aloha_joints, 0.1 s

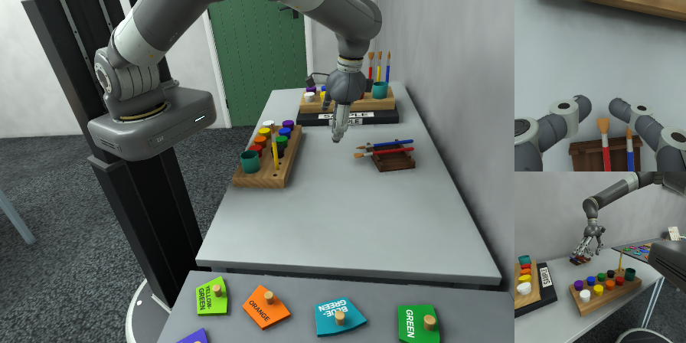R joints 3 59 65 103 -73 78 -64, 413 356 114, -18 -5 -98, -54 84 5, 18, tips 0 -22 175, 30 124 157, 0 20 178, -30 125 157. Torso joints 779. Base. Camera 827 -374 530, -61 59 -53, 75 65 -14
[0.054, 1.021, 1.140, 1.800, -1.267, 1.369, -1.116, 0.12, 0.000, -0.022, 0.175, 0.030, 0.124, 0.157, 0.000, 0.020, 0.178, -0.030, 0.125, 0.157, 0.779, 0.000, 0.000, 0.000]

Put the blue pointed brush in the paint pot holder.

[0.038, 0.998, 1.133, 1.855, -1.355, 1.206, -0.976, 0.12, 0.000, -0.021, 0.175, 0.030, 0.124, 0.157, 0.000, 0.020, 0.178, -0.030, 0.125, 0.157, 0.779, 0.000, 0.000, 0.000]
